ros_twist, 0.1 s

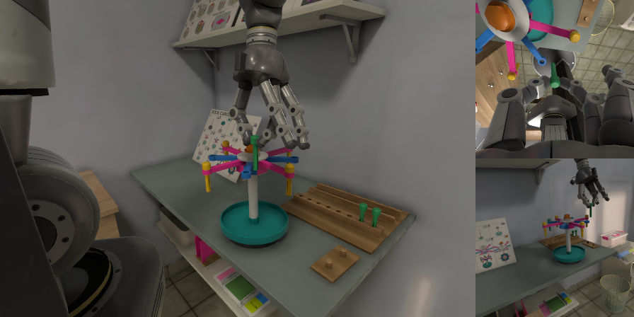R 313 -283 320, -18 11 -98, -77 -63 7, 14, tips 0 -20 175, 30 95 176, 0 17 177, -30 105 172. Base. Camera -177 -198 444, 94 -9 -33, -11 -99 -4

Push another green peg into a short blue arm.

twist: {linear: {x: 0.059, y: 0.039, z: 0.000}, angular: {x: -0.06, y: -0.03, z: -0.33}}
gripper: {position: 0.000}
thumb: {thumb_x: 0.000, thumb_y: 0.000, thumb_z: 0.000}
index: {index_x: 0.000, index_y: 0.000, index_z: 0.000}
middle: {middle_x: 0.000, middle_y: 0.000, middle_z: 0.000}
ring: {ring_x: 0.000, ring_y: 0.000, ring_z: 0.000}
cmd_vel: {linear: {x: 0.000, y: 0.000}, angular: {z: 0.00}}
